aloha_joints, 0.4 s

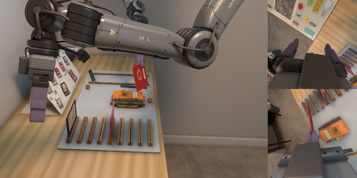R joints 46 71 -132 128 15 -17 55, 144 -175 1032, 20 59 -78, 68 -66 -33, 4. L joints 33 9 -11 79 -28 -99 24, 635 266 1177, 25 27 -93, -12 -94 -31, 94. Torso joints 787. Base. Camera 657 779 1496, -39 -78 -48, -90 43 4
[0.576, 0.155, -0.189, 1.386, -0.484, -1.726, 0.418, 1.00, 0.799, 1.240, -2.312, 2.230, 0.270, -0.291, 0.966, 0.04, 0.787, 0.000, 0.000, 0.000]

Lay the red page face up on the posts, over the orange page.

[0.576, 0.155, -0.188, 1.388, -0.485, -1.729, 0.418, 1.00, 0.411, 1.286, -2.103, 1.952, 0.563, 0.276, 1.347, 0.00, 0.786, 0.000, 0.000, 0.000]
